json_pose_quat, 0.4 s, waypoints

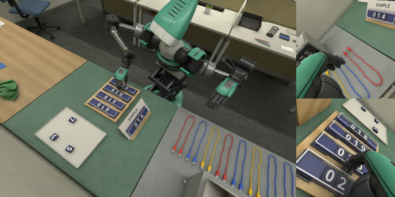R 518 -64 32, 0 1 -100, 97 25 0, 42, tips 15 18 124, 24 74 126, 7 75 125, -10 43 56, -22 42 51. L 301 459 215, 0 0 -100, -100 0 0, 96, tips 15 12 123, 21 -106 124, 4 -106 125, -13 -107 122, -28 -104 102. Base. Camera 924 492 821, -47 -36 -81, -70 71 9
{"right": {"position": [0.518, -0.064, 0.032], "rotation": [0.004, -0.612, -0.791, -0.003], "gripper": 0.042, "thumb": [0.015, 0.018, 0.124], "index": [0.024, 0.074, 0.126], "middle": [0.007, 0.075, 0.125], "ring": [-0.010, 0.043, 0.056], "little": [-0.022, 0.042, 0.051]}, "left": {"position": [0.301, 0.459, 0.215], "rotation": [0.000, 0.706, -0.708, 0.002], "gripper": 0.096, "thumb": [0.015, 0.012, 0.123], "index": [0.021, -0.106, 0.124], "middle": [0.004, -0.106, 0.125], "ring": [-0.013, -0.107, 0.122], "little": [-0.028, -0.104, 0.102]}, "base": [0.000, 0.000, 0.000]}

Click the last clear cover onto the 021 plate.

{"right": {"position": [0.518, -0.064, 0.017], "gripper": 0.025, "thumb": [0.020, 0.060, 0.108], "index": [0.022, 0.052, 0.119], "middle": [0.005, 0.053, 0.118], "little": [-0.021, 0.041, 0.051]}}
